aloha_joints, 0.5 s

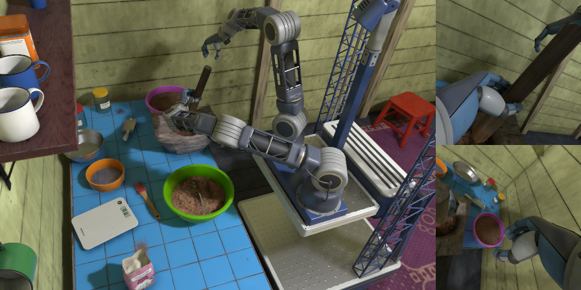R joints 51 12 -32 103 45 44 -66, 379 -599 420, 0 0 -100, 75 -66 0, 35, tips 13 15 104, 17 64 105, 3 63 105, -10 64 102. L joints -30 73 42 58 55 56 -45, 479 -493 293, -92 -31 -25, -27 95 -16, 30, tips 13 -18 104, 18 -60 105, 3 -61 105, -10 -61 103. Torso joints 297. Camera 885 768 1202, -28 -68 -67, -94 34 5
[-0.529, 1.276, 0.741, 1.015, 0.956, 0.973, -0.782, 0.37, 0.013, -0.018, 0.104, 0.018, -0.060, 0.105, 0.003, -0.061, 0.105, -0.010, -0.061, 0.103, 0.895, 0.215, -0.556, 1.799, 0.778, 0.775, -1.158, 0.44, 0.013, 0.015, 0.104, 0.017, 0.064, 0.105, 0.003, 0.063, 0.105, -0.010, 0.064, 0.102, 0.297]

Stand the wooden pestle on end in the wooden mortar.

[-0.535, 1.391, 0.741, 1.007, 0.948, 0.956, -0.877, 0.19, 0.017, -0.057, 0.086, 0.017, -0.037, 0.096, 0.004, -0.049, 0.101, -0.010, -0.054, 0.100, 0.896, 0.215, -0.556, 1.799, 0.778, 0.775, -1.158, 0.44, 0.012, 0.016, 0.104, 0.017, 0.064, 0.105, 0.003, 0.063, 0.105, -0.010, 0.064, 0.102, 0.297]
